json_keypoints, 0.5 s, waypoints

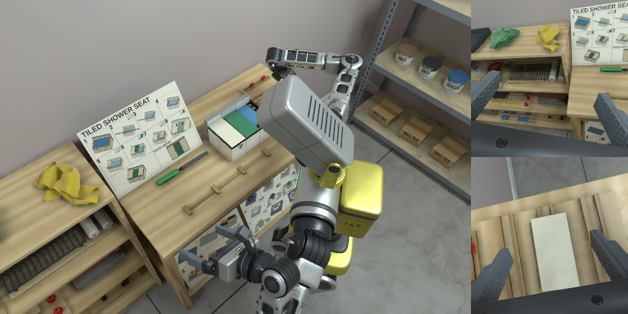R 233 -619 157, -28 -43 -86, -84 55 0, 90. L 297 304 430, 89 -28 -37, -42 -81 -41, 110. Base. Camera 143 596 1196, 15 -57 -80, -96 -26 0
{"right": {"points": [266.8, -567.6, 259.7, 279.4, -649.1, 156.5, 187.0, -588.9, 156.7]}, "left": {"points": [190.8, 337.4, 474.0, 270.0, 251.4, 403.5, 324.8, 356.8, 456.2]}, "base": [0.0, 0.0, 0.000]}

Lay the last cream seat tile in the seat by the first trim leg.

{"right": {"points": [271.8, -571.4, 140.5, 281.8, -650.9, 36.6, 194.4, -591.1, 36.4]}, "left": {"points": [190.8, 337.4, 474.0, 269.9, 251.4, 403.5, 324.7, 356.9, 456.3]}}
